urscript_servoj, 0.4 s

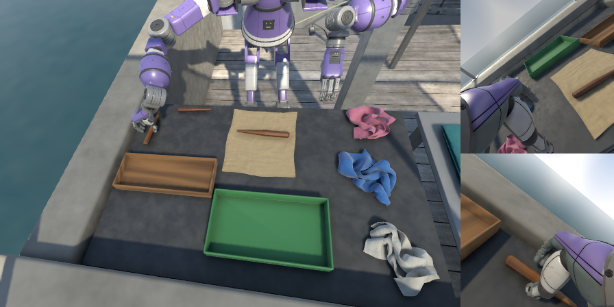R joints 102 56 -84 64 49 -88 108, 551 -528 837, 0 0 -100, -8 -100 0, 44, tips 15 17 124, 21 76 126, 4 77 126, -13 77 122. L joints 120 65 -86 130 61 -76 64, 480 190 982, 0 0 -100, -100 8 0, 80, tips 15 1 125, 21 -95 126, 4 -94 125, -12 -95 121. Torso joints 391. Base. Camera 1169 -38 1647, -52 -12 -85, -7 99 -11
servoj([1.7773, 0.9760, -1.4713, 1.1211, 0.8583, -1.5396, 1.8784]) # right
rq_move(137) # right
set_thumb([0.015, 0.017, 0.124]) # right
set_index([0.021, 0.076, 0.126]) # right
set_middle([0.004, 0.077, 0.126]) # right
set_ring([-0.013, 0.077, 0.122]) # right
servoj([2.1003, 1.1353, -1.4985, 2.2758, 1.0606, -1.3233, 1.1166]) # left
rq_move(42) # left
set_thumb([0.015, 0.001, 0.125]) # left
set_index([0.021, -0.095, 0.126]) # left
set_middle([0.004, -0.094, 0.125]) # left
set_ring([-0.012, -0.095, 0.121]) # left
set_torso([0.391])
set_base([0.000, 0.000, 0.0000])

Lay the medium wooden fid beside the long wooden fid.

servoj([1.7427, 0.9591, -1.4702, 1.0871, 0.8501, -1.4975, 1.8829]) # right
rq_move(141) # right
set_thumb([0.015, 0.018, 0.124]) # right
set_middle([0.004, 0.076, 0.126]) # right
set_ring([-0.013, 0.076, 0.122]) # right
rq_move(41) # left
set_middle([0.004, -0.095, 0.125]) # left
set_ring([-0.012, -0.096, 0.122]) # left
